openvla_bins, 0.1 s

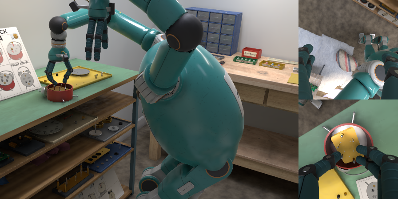R -383 -81 1496, -6 93 36, -80 17 -58, 28, tips 0 -22 145, 12 23 146, -12 22 146. L -144 -144 1005, -6 93 36, 11 -35 93, 126, tips 0 75 145, 12 -74 147, -12 -74 147. Base. Camera 559, 6 -93 -36

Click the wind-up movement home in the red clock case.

128 128 128 128 128 128 56 128 128 128 128 128 128 128 128 128 128 128 128 128 128 128 255 128 128 128 128 128 128 128 128 128 128 128 128
